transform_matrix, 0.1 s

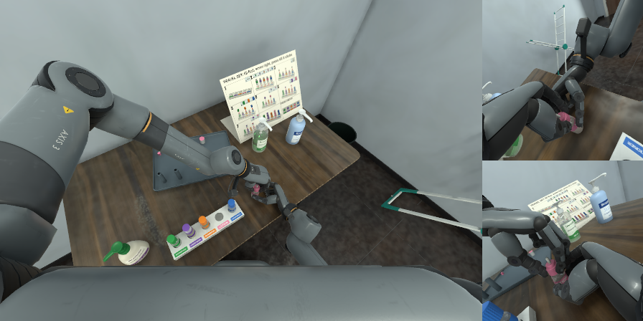R 421 -61 39, 24 88 -40, 97 -26 1, 22, tips 16 28 123, 25 65 125, 6 66 124, -13 42 57. L 419 -58 77, 0 4 -100, -16 99 4, 15, tips 17 -32 123, 25 -62 124, 6 -64 124, -13 -42 57. Base. Head 0 57. Camera 120 1 729, 55 0 -84, 0 -100 0
right matrix: 0.098 0.966 0.240 0.421 0.389 -0.259 0.884 -0.061 0.916 0.006 -0.401 0.039; gripper: 0.022; thumb: 0.016 0.028 0.123; index: 0.025 0.065 0.125; middle: 0.006 0.066 0.124; ring: -0.013 0.042 0.057
left matrix: -0.987 -0.161 0.004 0.419 -0.160 0.986 0.038 -0.058 -0.010 0.036 -0.999 0.077; gripper: 0.015; thumb: 0.017 -0.032 0.123; index: 0.025 -0.062 0.124; middle: 0.006 -0.064 0.124; ring: -0.013 -0.042 0.057
base: 0.000 0.000 0.000
head: -0.002 0.994

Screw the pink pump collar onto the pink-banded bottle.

right matrix: 0.095 0.967 0.237 0.421 0.389 -0.255 0.885 -0.061 0.916 0.008 -0.400 0.039; gripper: 0.007; thumb: 0.021 0.063 0.108; index: 0.023 0.046 0.118; middle: 0.006 0.047 0.116
left matrix: -0.958 0.288 0.010 0.420 0.288 0.957 0.029 -0.057 -0.001 0.031 -1.000 0.077; gripper: 0.000; thumb: 0.021 -0.064 0.108; index: 0.024 -0.045 0.117; middle: 0.006 -0.047 0.116
